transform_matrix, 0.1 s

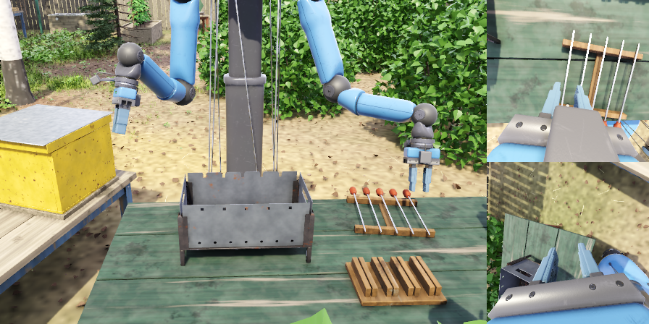R 449 -387 277, 35 -16 -92, -86 -45 -25, 40. L 493 530 103, 34 -4 -94, -13 -99 0, 30. Base. Camera 1645 -37 687, -92 2 -40, 2 100 1
right matrix: 0.370 -0.859 0.353 0.449 -0.879 -0.447 -0.165 -0.387 0.299 -0.249 -0.921 0.277; gripper: 0.040
left matrix: 0.932 -0.130 0.339 0.493 -0.123 -0.991 -0.044 0.530 0.342 -0.001 -0.940 0.103; gripper: 0.030
base: 0.000 0.000 0.000

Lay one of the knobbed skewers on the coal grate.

right matrix: 0.370 -0.859 0.353 0.449 -0.879 -0.447 -0.165 -0.387 0.299 -0.249 -0.921 0.278
left matrix: 0.933 -0.122 0.339 0.487 -0.115 -0.993 -0.041 0.534 0.341 -0.001 -0.940 0.092
